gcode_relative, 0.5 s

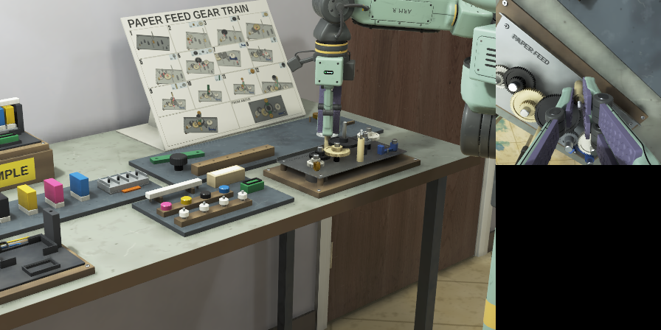R 608 7 80, 0 0 -100, 64 -77 0, 10. Base. Camera -505 1156 570, 72 -61 -34, -64 -77 1

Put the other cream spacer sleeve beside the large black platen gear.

G91 G1 X0.0 Y0.0 Z0.0 A0.0 B0.0 C0.0 S23.8
